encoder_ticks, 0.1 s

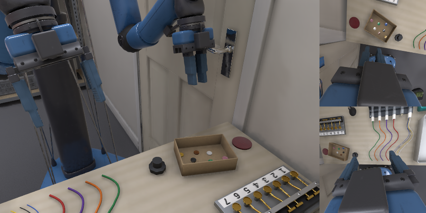R joints -12 19 118 0 -112 12, 559 -114 244, 40 8 -91, 2 -100 -8, 94. L joints 2 11 119 4 -113 -7, 519 220 190, 30 -4 -95, -13 -99 1, 21. Torso joints 709. Camera 916 -186 443, -70 50 -52, 58 81 0
1910,2263,3388,2044,770,2183,94,2073,2175,3407,2088,762,1963,21,709

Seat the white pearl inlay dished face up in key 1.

1910,2264,3386,2045,771,2183,94,2060,2240,3348,2091,797,1959,21,709
